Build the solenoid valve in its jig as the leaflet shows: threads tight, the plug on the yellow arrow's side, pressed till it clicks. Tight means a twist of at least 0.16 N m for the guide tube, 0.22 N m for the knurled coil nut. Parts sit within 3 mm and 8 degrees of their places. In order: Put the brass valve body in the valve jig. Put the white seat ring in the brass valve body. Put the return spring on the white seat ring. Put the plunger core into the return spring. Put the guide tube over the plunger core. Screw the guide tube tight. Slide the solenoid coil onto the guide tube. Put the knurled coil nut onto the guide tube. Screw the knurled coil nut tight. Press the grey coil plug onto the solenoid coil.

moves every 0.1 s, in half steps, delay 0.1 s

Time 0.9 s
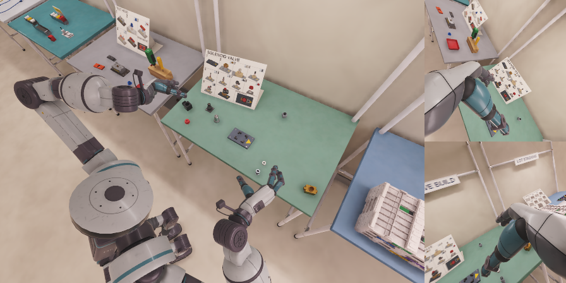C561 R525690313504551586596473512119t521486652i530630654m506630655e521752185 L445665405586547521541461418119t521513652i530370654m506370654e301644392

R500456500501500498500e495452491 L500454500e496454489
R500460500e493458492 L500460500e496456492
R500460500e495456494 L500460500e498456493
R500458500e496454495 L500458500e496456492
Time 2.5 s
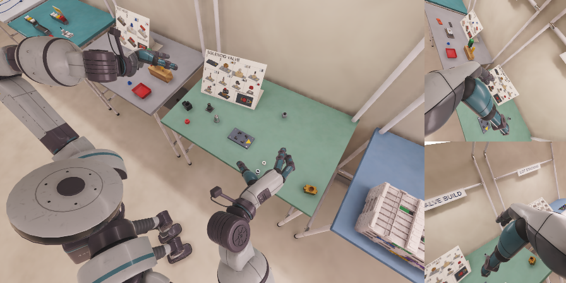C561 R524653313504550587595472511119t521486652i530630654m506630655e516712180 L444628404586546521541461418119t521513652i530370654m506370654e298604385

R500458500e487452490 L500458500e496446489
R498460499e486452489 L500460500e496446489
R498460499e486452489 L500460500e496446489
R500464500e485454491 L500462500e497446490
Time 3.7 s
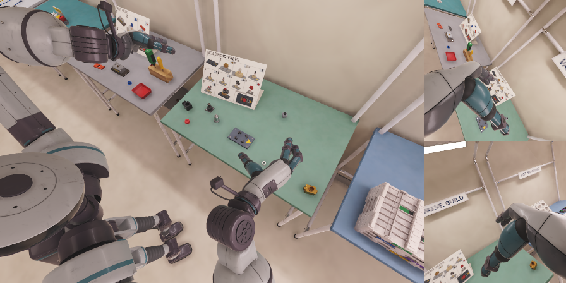C561 R526640314504551586596473512119t521486652i530630654m506630655e509693174 L446615405586547521541461418119t521513652i530370654m506370654e299580381

hold
B503499500
B514496500
L504500501 B529492500
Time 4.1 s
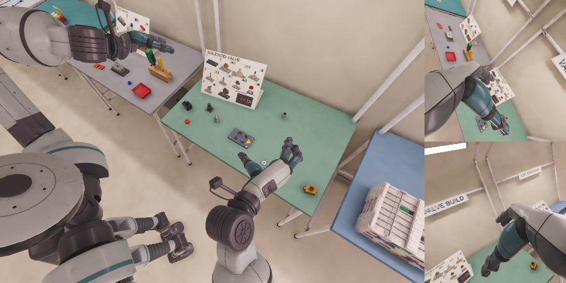C561 R526638313504550586595472512119t521486652i530630654m506630655e511693175 L446614405586546521541461418119t521513652i530370654m506370654e301580381

L515504504 B542488500
B549486500
B549486500
B541488500
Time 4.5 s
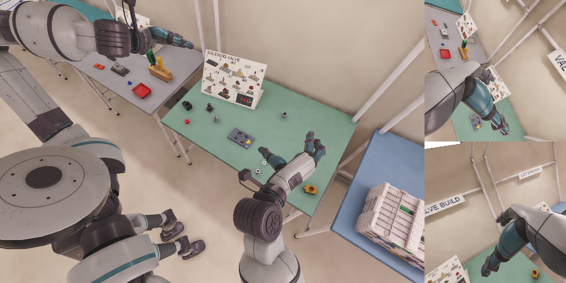C561 R548640319504551586596473512119t521486652i530630654m506630655e530693180 L469615411586547521541461418119t521513652i530370654m506370654e320580386

B527492500
hold
hold
hold
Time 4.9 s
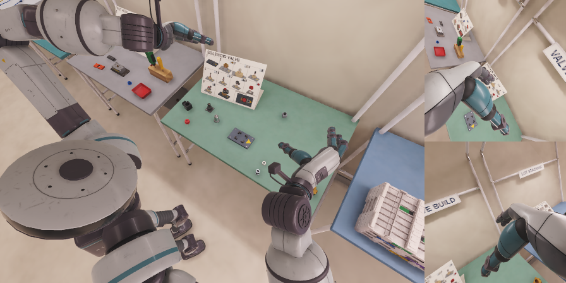C561 R555639321503551586596473512119t521486652i530630654m506630655e538693181 L475614412586547521541461418119t521513652i530370654m506370654e327579388

hold
hold
hold
hold
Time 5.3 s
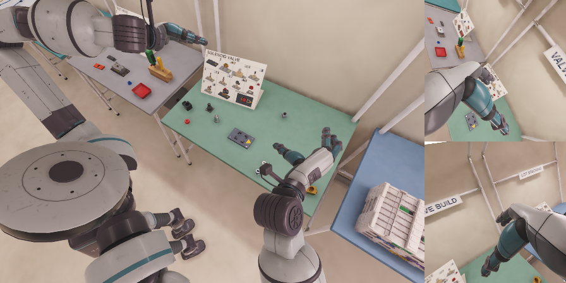C561 R554639321504551586596473512119t521486652i530630654m506630655e537693181 L474615412586547521541461418119t521513652i530370654m506370654e327580388

hold
hold
hold
hold
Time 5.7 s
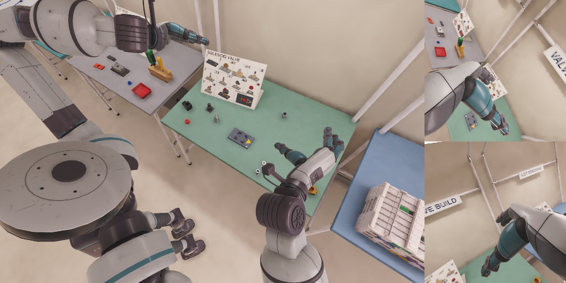C561 R553639320504550586595473512119t521486652i530630654m506630655e537693181 L473614412586546521541461418119t521513652i530370654m506370654e327580388

Ri498500500m500490500
Ri496500500m500463493
Ri493500499m501435468
Ri493500499m502438449
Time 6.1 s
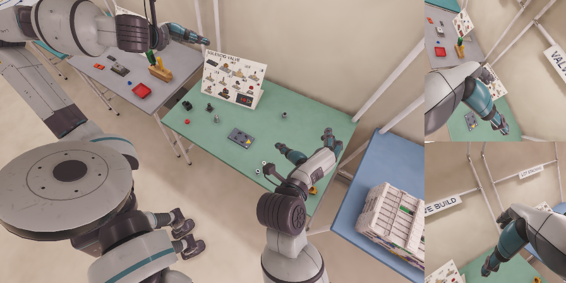C561 R554639321504551586596473512104t521486652i526629653m505592646e537693181 L474614412586547521541461418119t521513652i530370654m506370654e327580388

Rm503462448
hold
hold
Rm500500496
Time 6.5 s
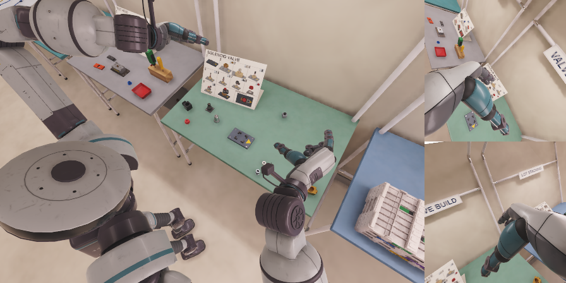C561 R554639320504551586596473512085t521486652i521629653m508554595e537693181 L474614412586546521541461418119t521513652i530370654m506370654e327580388

hold
Lm500501500
Li497500500m500518500
Li494500500m500550485
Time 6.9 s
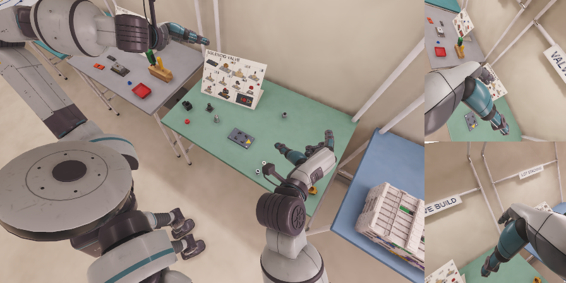C561 R554639320504551586596473512086t521486652i521629653m508555593e537693181 L474614412586546521541461418119t521514652i529370654m506374655e327580388

Li493500499m502567457
Li494500499m503555442
Lm503527454
hold
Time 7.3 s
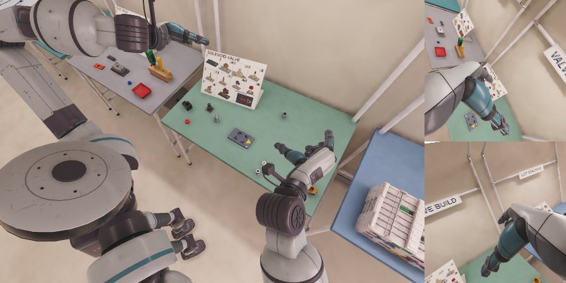C561 R554639320504551586596473512086t521486652i521629653m508555593e537693181 L474614412586546521541461418086t521514652i522371653m508444600e327580388

hold
Lm500500498
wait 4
R499500502
R498502503502498504500
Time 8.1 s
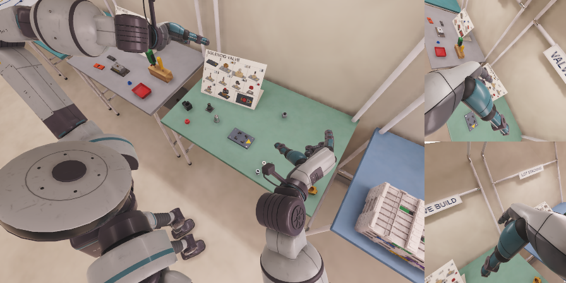C561 R554639321504551586596473512086t521486652i521629653m508555593e537693181 L474614412586546521541461418085t521514652i521371653m509446593e327580388

R492502507507496508500
R488504509509494512500e497506498
R483506512511492516500e496506495
R481506515514492521500e495510496
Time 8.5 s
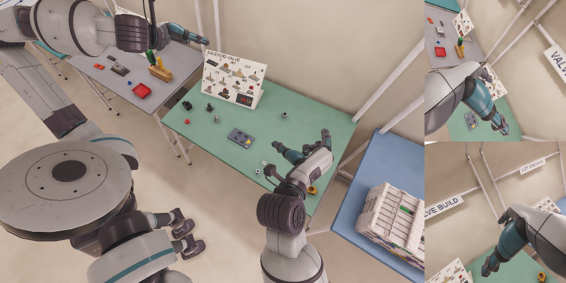C561 R551639323496545589597480514086t521486652i521629653m508555593e537694181 L474614412586546521541461418085t521514652i521371653m509446593e327580388

R477506517518490526500e494516498
R474504518521488531500e494518495
R470506520523486536500e494520495
R467502517524484541500e492522497
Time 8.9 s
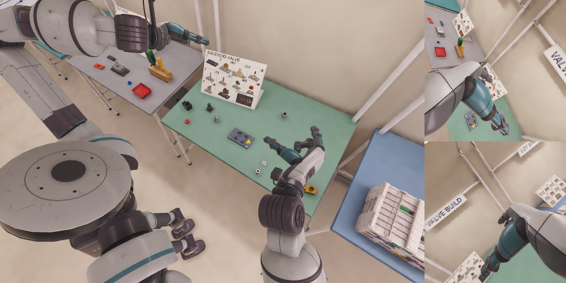C561 R545640327480529594598500521086t521486652i521629653m508555593e536698181 L474614412586547521541461418085t521514652i521371653m509446593e327580388

R465500516527484546500e489524494
R465500513530484553500e488526493
R466498512530482559500e486528492
R468492508530480563500e485528493
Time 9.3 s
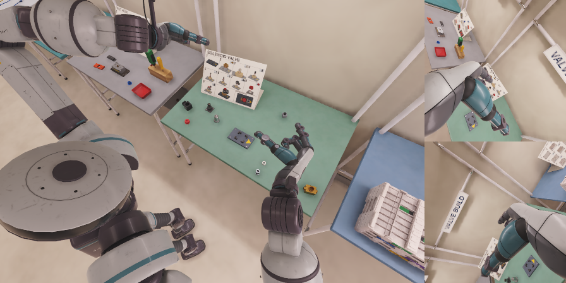C561 R536638330463498593588530536086t521486652i521629653m508555593e533703180 L474614412586546521541461418085t521514652i521371653m509446593e327580388

R472490504530480569500e483530492
R478490499531480574500e483532489
R485488493532480580500e481534488
R494484488532478583500e479534489
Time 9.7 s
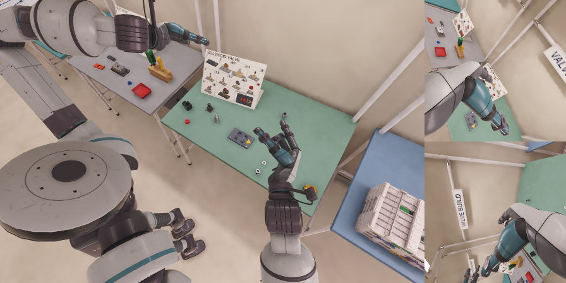C561 R531634329463456582556560557086t521486652i521629653m508555593e530710178 L474614412586547521541461418085t521514652i521371653m509446593e327580388

R502486484533476588500e477534487
R513490480532476593500e477534487
R523494477532476596500e474536488
R531498473534474597500e473536486
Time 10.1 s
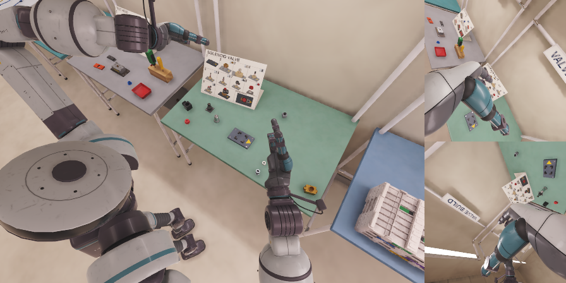C561 R535630324494422563499563578086t521486652i521629653m508555593e525716175 L474614412586546521541461418085t521514652i521371653m509446593e327580388

R540508471534474600500e470536487
R550520468533474601500e470540487
R557524466536472601500e469540488
R562536465537472602500e466538489
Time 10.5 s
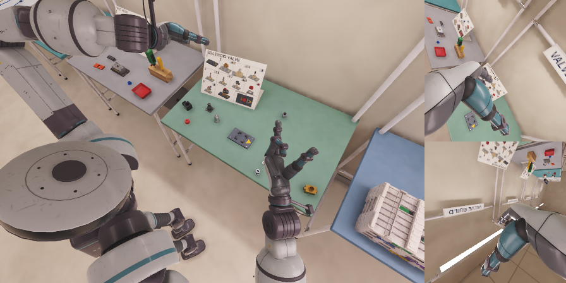C561 R547633317544423546449520583086t521486652i521629653m508555593e519723171 L474614412586547521541461418085t521514652i521371653m509446593e327580388

R568546464540474602500e464536488
R566558463543476601500e463538489
R568570461547478599500e463534486
R566578460548480598500e464530485
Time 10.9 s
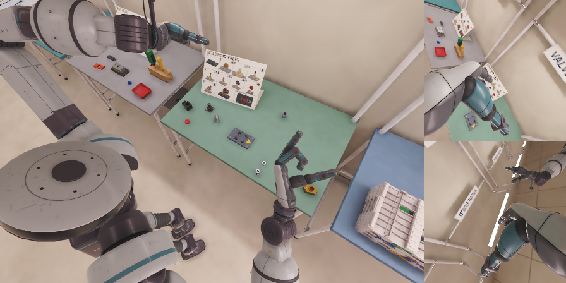C561 R564646308583460540444452567086t521486652i521629653m508555593e511730168 L474614412586546521541461418085t521514652i521371653m509446593e327580388

R563584458549484593500e464528485
R557596458550488592500e463526482
R551600456551494587500e465522483
R547606455551498585500e464520485
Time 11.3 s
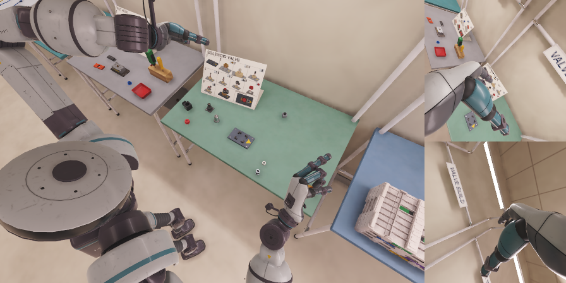C561 R577668299590505543489407535086t521486652i521629653m508555593e503735164 L474614412586546521541461418085t521514652i521371653m509446593e327580388

R540610455552502580500e464520485
R533610454550506576500e467516484
R524612453548510572500e468514486
R517610452546516568500e470512487
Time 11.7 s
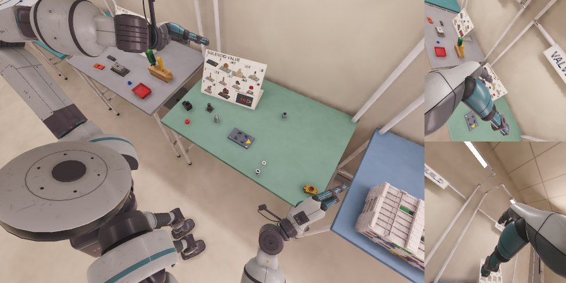C561 R584693290578537550544410499086t521486652i521629653m508555593e495738160 L474614412586546521541461418085t521514652i521371653m509446593e327580388

R509608452542520563500e471510488
R504606452539522558500e474510488
R498602453537522554500e474510488
R494596455533524548500e477508490
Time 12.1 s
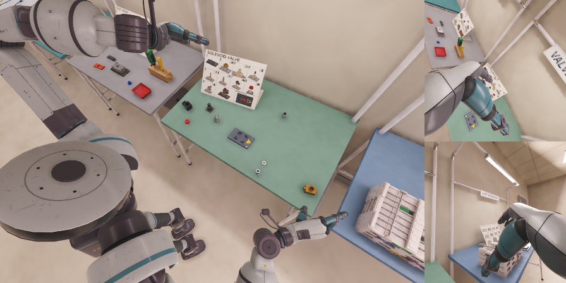C561 R584716279565552555574442466086t521486652i521629653m508555593e488740156 L474614412586546521541461418085t521514652i521371653m509446593e327580388

R490588457529526545500e480504490
R486580459525526540500e482504491
R483572459522524534500e483504492
R482566464517522531500e486504492
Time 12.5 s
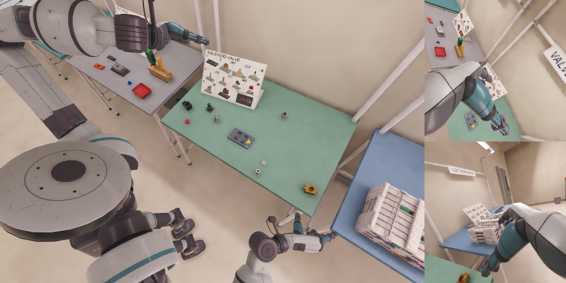C561 R581734270559558556578475443086t521486652i521629653m508555593e483741153 L474614412586546521541461418085t521514652i521371653m509446593e327580388

R483556469512520527500e489502494
R484546475510518523500e491500495
R484540478508514519500e492500497
R486532482506512515500e494502495
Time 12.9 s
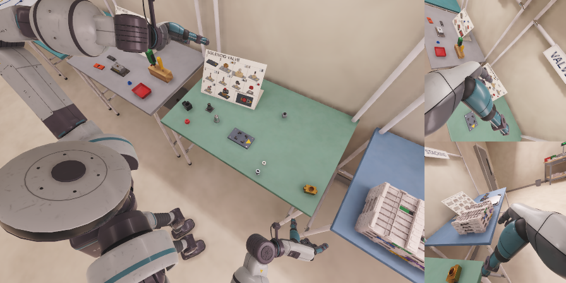C561 R578745264556563554573494432086t521486652i521629653m508555593e480741152 L474614412586546521541461418085t521514652i521371653m509446593e327579388

R491522485504510511500e497502498
R496510492502506507500
R498506496
R500502500
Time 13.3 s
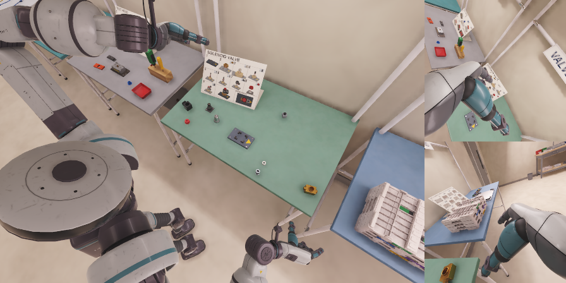C561 R576749262555564553570500428086t521486652i521629653m508555593e479742152 L474614412586546521541461418085t521514652i521371653m509446593e327580388

hold
hold
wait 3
L500500503
L499502504
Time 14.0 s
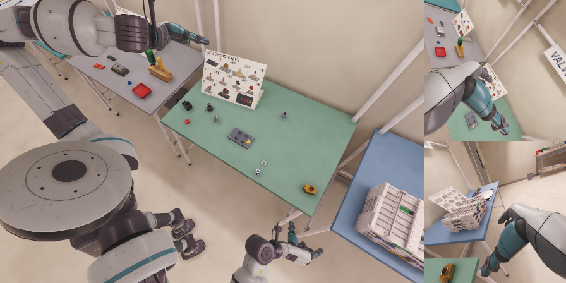C561 R576749262555564553570499429086t521486652i521629653m508555593e480742152 L474614412586546521541461418085t521514652i521371653m509446593e327580388

L498502509500502500500
L497502510
L497504513500502497500
L496506515500502497500
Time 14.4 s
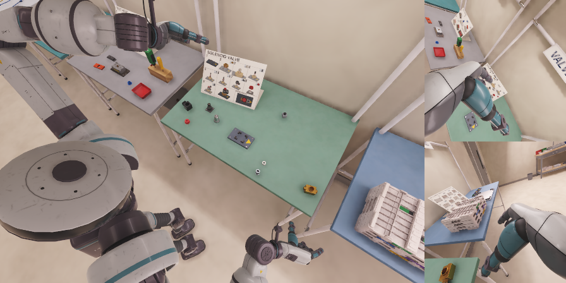C561 R576749262555564553570499429086t521486652i521629653m508555593e480742152 L473615414587546520540461417085t521514652i521371653m509446593e326582390

L497508518501504498500e490524523
L497508520501504498500e489528527
L496510522501504498500e489530527
L496510525500504497500
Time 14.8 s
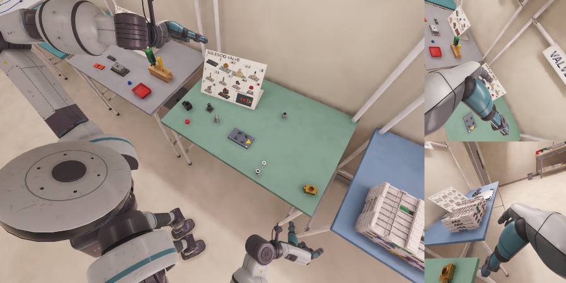C561 R576749262555564553570499429086t521486652i521629653m508555593e480742152 L473616418588545518537461416085t521514652i521371653m509446593e323587395

L495512526500506497500
L495514526501506498500
L496516528502506497500e488542531
L499520527501506496500e489550537
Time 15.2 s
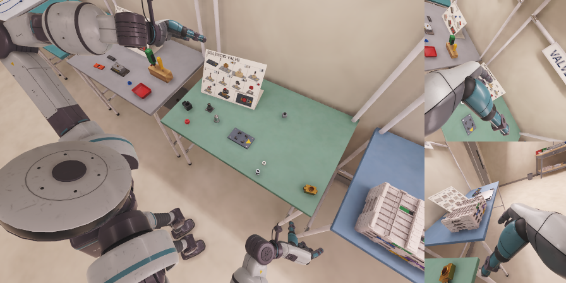C561 R576749262555564553570500429086t521486652i521629653m508555593e480742152 L472619424589543514532461414085t521514652i521371653m509446593e321596401

L500522530501506496500e491554538
L500524530502506497500e491554538
L501526528502508497500e492558537
L504530528502508497500e492560537
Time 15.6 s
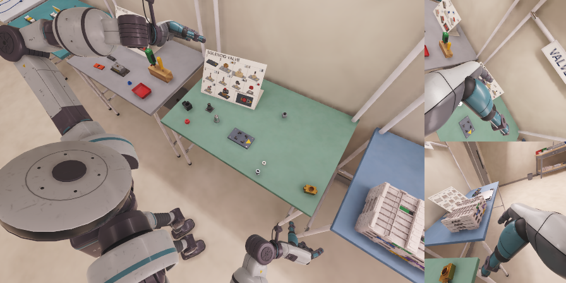C561 R576749262555564553570499429086t521486652i521629653m508555593e480742152 L472624430591541509526461412085t521514652i521371653m509446593e319607409

L504534528502508497500e493566538
L508532526504510495500e496568538
L509538525504510495500e499574537
L513542523504510495500e502576537
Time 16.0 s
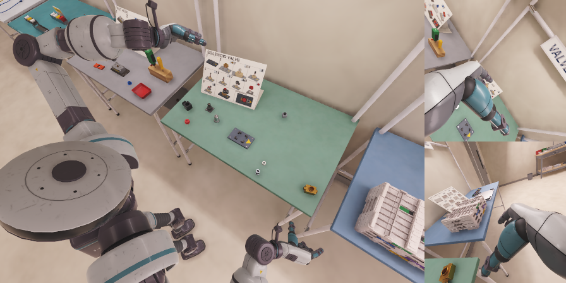C561 R576749262555564553570499429086t521486652i521629653m508555593e480742152 L474631435592538503519462409085t521514652i521371653m509446593e318622417

L515542519504510495500e506580538
L518542516504512495500e510582536
L520546513504512495500e512586534
L524548508504512495500e516586532
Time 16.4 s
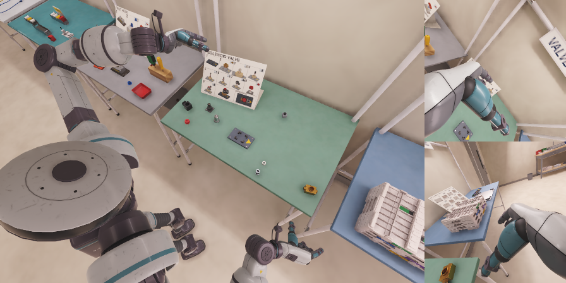C561 R576749262555564553570499429086t521486652i521629653m508555593e480742152 L477640439594535496509464407085t521514652i521371653m509446593e319640425

L528550504505512496500e523592533
L533550500506512495500e525592530
L536550495506514495500e528592526
L539548489508514493500e533596523
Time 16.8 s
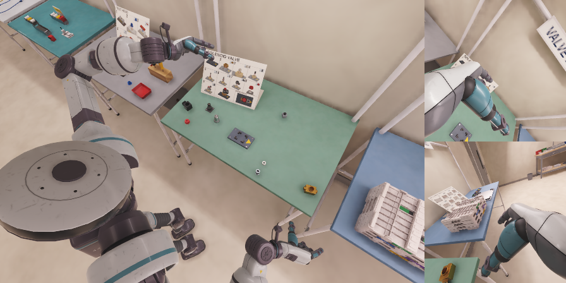C561 R576749262555565553570500429086t521486652i521629653m508555593e480742152 L484651438594533488499468405085t521514652i521371653m509446593e325659431

L541546483508514493500e535594520
L544548479506514492500e541594516
L549544472506514492500e547592514
L550550468508514493500e550594511
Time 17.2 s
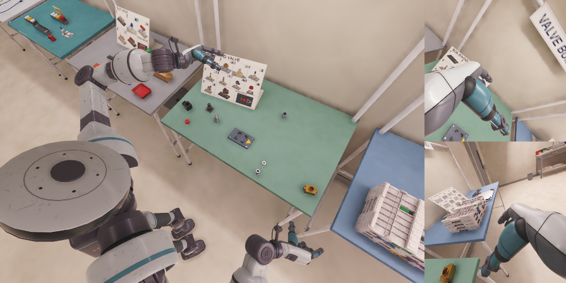C561 R576749262555565553570499429086t521486652i521629653m508555593e479742152 L493660434594529480487473404085t521514652i521371653m509446593e334679435

L554542463509514492500
L553544460508514493500
L555542459508514493500
L558546461506510495500
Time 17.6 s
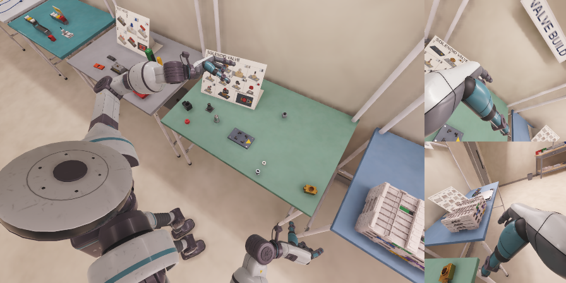C561 R576749262555564553570499428086t521486652i521629653m508555593e480742152 L505669425592526472476481405085t521514652i521371653m509446593e346697436

L561554464504508498500
L564560466
L566568467500504503500
L568574467499502504500
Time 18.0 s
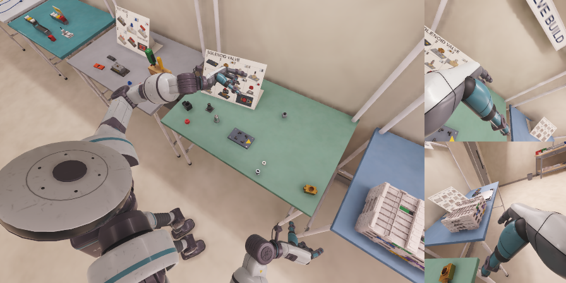C561 R576749262555565553570499428086t521486652i521629653m508555593e480742152 L518682418591527468472482406085t521514652i521371653m509446593e361714434

L571578467498500506500
L573584461498498509500e581562474
L574586456499498512500e582554472
L572584449499498512500e583548471
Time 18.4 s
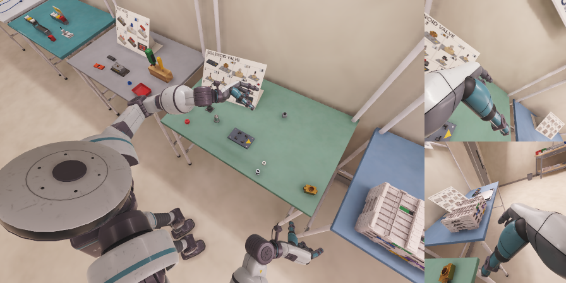C561 R576748262555564553570499428086t521486652i521629653m508555593e480742152 L534699410589532468473480406085t521514652i521371653m509446593e378727428

L570586443500498513500e583546468
L568576438502498514500e584540466
L565568432503500512500e582534465
L562566426504500511500e578532464
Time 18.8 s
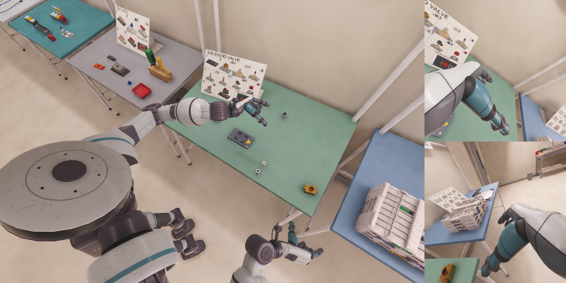C561 R576749262555564553570499428086t521486652i521629653m508555593e480742152 L549716397586540468476478406085t521514652i521371653m509446593e396736421

L557562423506500512500e576528463
L554554420506502512500e575524462
L552548419507502510500e571518461
L548546418508502509500e566516460
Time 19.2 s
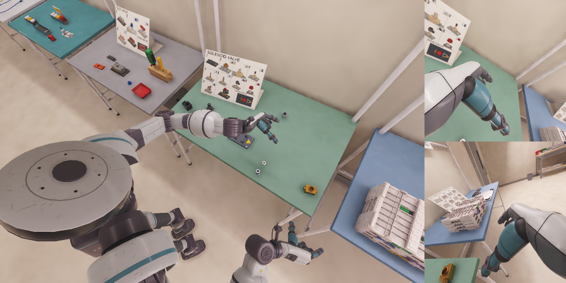C561 R576749262555564553570499428086t521486652i521629653m508555593e480742152 L560729380582549469476480405085t521514652i521371653m509446593e412741413

L542536419508504506500e563514460
L538536421508504506500e559512462
L534530423510504507500e558510464
L532522426511502506500e556504463
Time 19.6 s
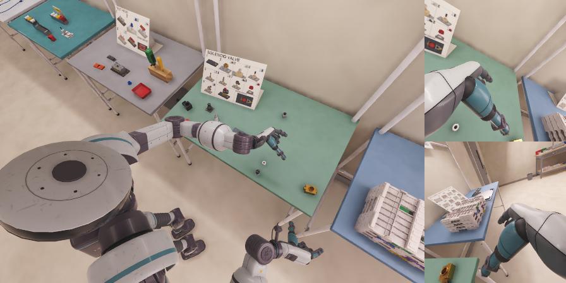C561 R576749262555564553570499428086t521486652i521629653m508555593e480742152 L569737363579555471475485404085t521514652i521371653m509446593e425744405

L528522428509502505500e551504463
L525518431508504503500e544502466
L520516435508504503500e542502469
L518512441509502502500e539500469
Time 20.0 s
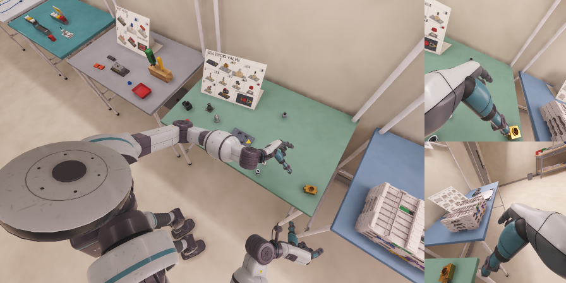C561 R576749262555564553570499428086t521486652i521629653m508555593e480742152 L574741348576559473473491404085t521514652i521371653m509446593e435744397

L516512447509502502500e535500471
L515506451507502500500e532498474
L511508456506502502500e527498478
L509504459506502502500e524500478
